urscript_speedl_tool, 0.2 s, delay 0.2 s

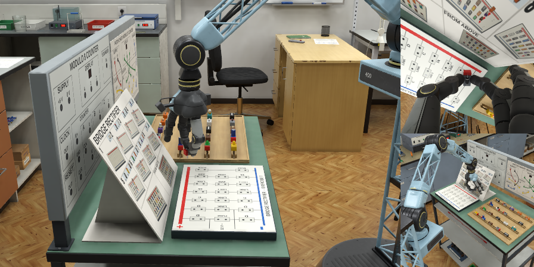R -33 512 1253, 0 100 2, -44 -2 90, 10, tips 0 -18 174, 30 100 175, 0 16 177, -30 100 175. Camera 630, 0 35 94, 100 1 0

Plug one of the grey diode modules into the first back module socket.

speedl(in_tool([0.063, -0.239, -0.003, -0.01, -0.02, 0.59]), a=5)
rq_move(255)
set_thumb([0.000, 0.000, 0.000])
set_index([0.000, 0.000, 0.000])
set_middle([0.000, 0.000, 0.000])
set_ring([0.000, 0.000, 0.000])
